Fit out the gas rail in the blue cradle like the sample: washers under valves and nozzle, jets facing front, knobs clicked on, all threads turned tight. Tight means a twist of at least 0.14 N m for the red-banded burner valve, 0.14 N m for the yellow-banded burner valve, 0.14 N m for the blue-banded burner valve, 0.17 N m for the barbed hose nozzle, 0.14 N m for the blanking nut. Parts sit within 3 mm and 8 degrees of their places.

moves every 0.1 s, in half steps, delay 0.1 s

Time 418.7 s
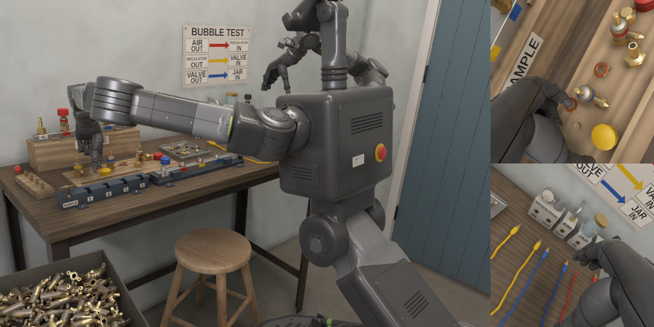C520 R529559610500600500432500573096t515488623i521606624m504606625r487607622l472604602e615542617 L393609533506597475522475406050t515498625i515409626m506457574r490460566l478461559e434544457

hold
L503490498
L501482494503500500500
L501476492512500503500i501500500
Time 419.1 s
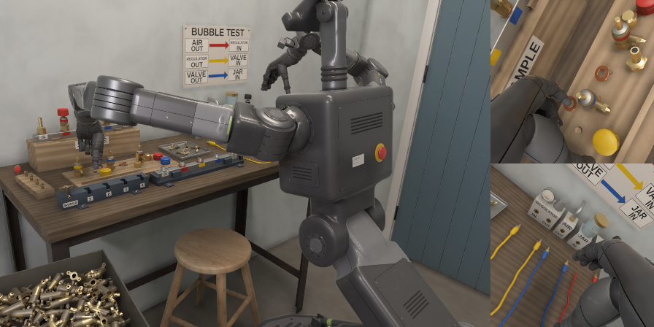C520 R529559610500600500432500573096t515488623i521606624m504606625r487607622l472604602e615542617 L393608533505597476522475406052t515498625i514406625m506457574r490460566l478461559e434544457

L503478490525500506500t500498500i501504499
L504480489533500508500i501504501
L503484490536500508500t500494500i500508501m500500499r500500499l501499499e509514436
L502490493524500505500t500499499i500501499m500500501r500500501l501500501e507510460
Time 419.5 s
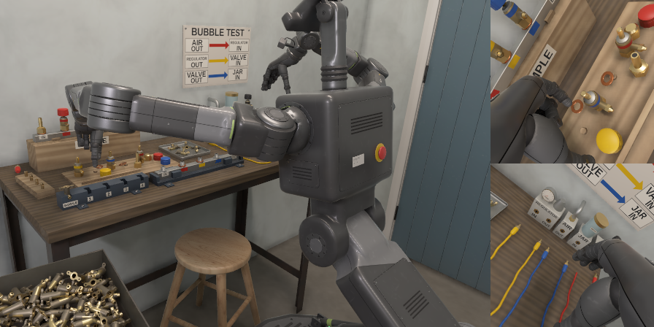C520 R529559610500600500431500573096t515488623i521606624m504606625r487607622l472604602e615542617 L393605532501600496523496403047t515496625i515411625m506457574r490460566l478461559e436546444

Lt500498500i500503499m499500500r501500500l501500500
Lt498501499i500497499m500500501r500500501l500500501
L503498500500500500500
Lt498501499
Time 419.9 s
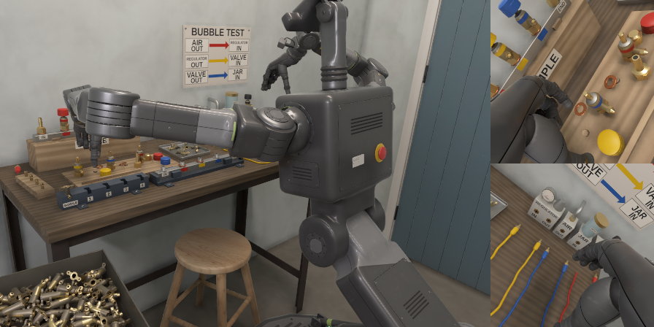C520 R529559610500600500432500573096t515488623i521606624m504606625r487607622l472604602e615542617 L393604532500600500523500403046t514495624i515411624m506457574r490460566l479461560e436547442

L502496499t501500498i500502495
L499498506500510500500t502496493i500508487
L498498514500524500500t502490485i500511484
L497500520500538500500t501490485i501510488
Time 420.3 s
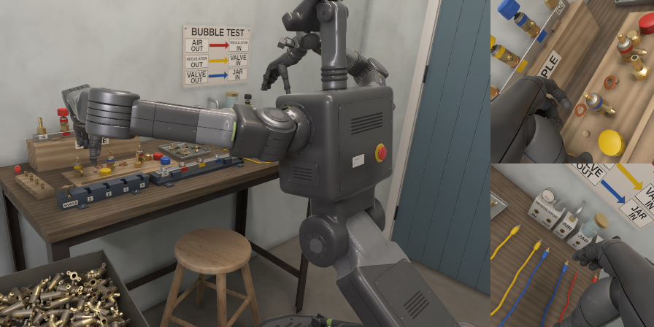C520 R529559610500600500432500573096t515488623i521606624m504606625r487607622l472604602e615542617 L393604533500600500515500401037t515490617i515420613m506457574r490460567l479461560e436547445

L496500525503548500500t501489490i501510495
L494502529500556500500t500494498i500499500
L492506533500562500500t500497499i500502499m500500498r500500498l500500499
L493510530501560502500i500503500m499500500r500500499l501500500e494522602
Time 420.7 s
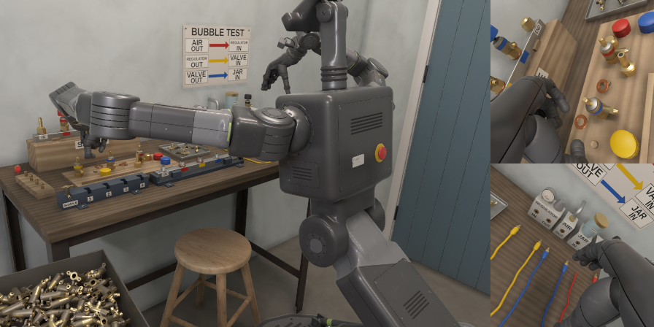C520 R529559610500600500432500573096t515488623i521606624m504606625r487607622l472604602e615542617 L391605539500600500478500402024t516480608i516425608m506456574r490460566l478461560e433552459

L496516525501552502500t501497499m500500501e498520601
L496518515501538502500m500500501r500500501
L500518510500526500500t501497500i500501500
L501512502500514500500t500502499i500501499
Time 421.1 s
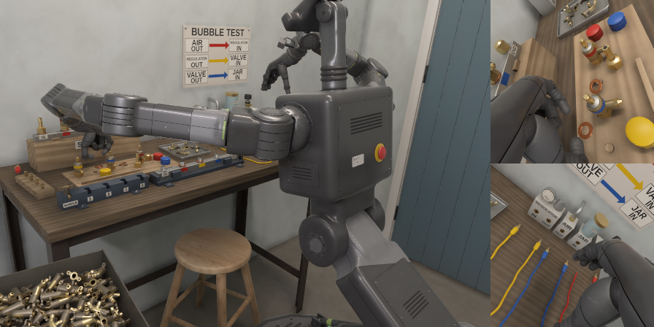C520 R529559610500600500432500573096t515488623i521606624m504606625r487607622l472604602e615542617 L390609543500600501451501413019t517478607i517430608m506457574r490460566l479461560e434556475

Lt500499499i501504499m500500498r500500498l500500498
Lt500501500i500501500m500500499r500500499l499500500
Lt500497500i500502500m500500499r500500499l500500499
Lt500499500i499498500m500500501r500500501l500500501
Li500498500
